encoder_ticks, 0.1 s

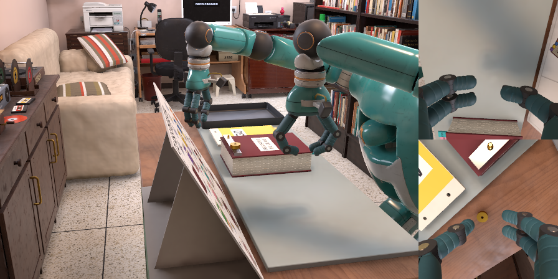R joints 129 48 -78 60 101 -101 -5, 633 -144 115, 0 -1 -100, 69 72 -1, 36, tips 0 -27 146, 12 26 147, -12 26 146. L joints 129 78 -75 97 -70 103 45, 509 248 147, -1 0 -100, 100 -9 -1, 27, tips 0 23 129, 12 -21 130, -12 -21 130. Torso joints 359. Base. Camera 932 1011 488, -26 -90 -34, -96 27 0
3512,2596,1164,2729,3199,901,1990,36,0,-27,146,12,26,147,-12,26,146,3513,2932,1198,3151,1251,3221,2565,27,0,23,129,12,-21,130,-12,-21,130,359,0,0,2048

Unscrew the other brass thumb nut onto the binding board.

3530,2576,1143,2741,3223,911,2314,36,0,-28,146,12,26,147,-12,26,146,3511,2932,1198,3152,1251,3219,2565,28,0,23,129,12,-22,131,-12,-22,131,360,0,0,2048
